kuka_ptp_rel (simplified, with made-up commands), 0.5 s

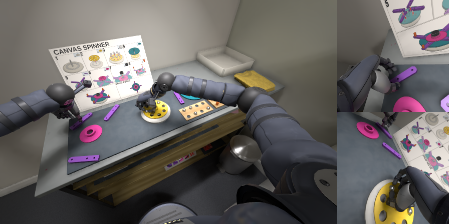R joints 72 36 -77 94 71 -56 7, 579 -62 885, 1 0 -100, 63 78 0, 10, tips 17 29 107, 18 63 108, 7 44 67, -10 42 59, -22 41 54. L joints 85 41 -92 91 49 -87 95, 633 266 900, 0 0 -100, -74 -68 0, 32, tips 15 -23 125, 24 -70 126, 6 -70 125, -10 -40 66, -21 -39 59. Torso joints 651. Base. Camera 125 -25 1362, 64 -22 -74, -32 -95 0

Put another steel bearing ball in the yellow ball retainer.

R: PTP_REL {A1 0.94, A2 0.16, A3 0.54, A4 0.53, A5 0.57, A6 -1.16, A7 0.52}
R: GRIP(10.9)
R: SET_index({index_x -0.9, index_y 1.0, index_z 0.1})
R: SET_middle({middle_x 0.0, middle_y -0.1, middle_z 7.1})
R: SET_ring({ring_x 0.3, ring_y -0.1, ring_z 4.7})
R: SET_little({little_x 0.1, little_y -1.2, little_z 4.3})
L: GRIP(32.2)
